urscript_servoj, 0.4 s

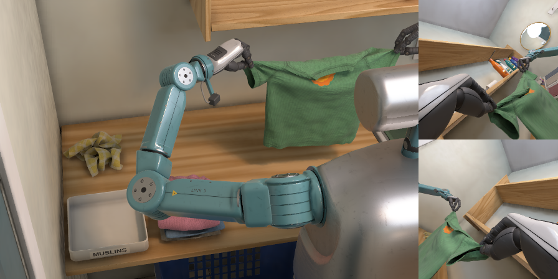R joints 53 52 -15 102 114 -54 -34, 522 -210 393, 38 67 -64, 31 56 77, 0, tips 15 40 124, 22 48 125, 3 48 126. L joints 58 57 -25 103 120 -46 -36, 523 199 398, 38 -67 -64, -31 56 -77, 0, tips 12 -47 123, 21 -46 124, 3 -50 126. Torso joints 332. Base. Camera -731 571 1234, 75 -16 -64, -20 -98 1
servoj([0.9219, 0.9061, -0.2612, 1.7813, 1.9854, -0.9422, -0.5943]) # right
rq_move(255) # right
set_thumb([0.015, 0.040, 0.124]) # right
set_index([0.022, 0.048, 0.125]) # right
set_middle([0.003, 0.048, 0.126]) # right
servoj([1.0123, 1.0032, -0.4410, 1.7993, 2.0907, -0.8073, -0.6293]) # left
rq_move(255) # left
set_thumb([0.012, -0.047, 0.123]) # left
set_index([0.021, -0.046, 0.124]) # left
set_middle([0.003, -0.050, 0.126]) # left
set_torso([0.332])
set_base([0.000, 0.000, 0.0000])

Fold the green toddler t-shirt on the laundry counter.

servoj([0.9247, 0.9113, -0.2613, 1.7840, 1.9767, -0.9321, -0.5797]) # right
set_thumb([0.019, 0.073, 0.108]) # right
set_index([0.018, 0.026, 0.113]) # right
set_middle([0.006, 0.035, 0.118]) # right
servoj([1.0137, 1.0044, -0.4443, 1.8020, 2.0805, -0.7987, -0.6204]) # left
set_thumb([0.019, -0.076, 0.107]) # left
set_index([0.019, -0.026, 0.114]) # left
set_middle([0.005, -0.037, 0.119]) # left
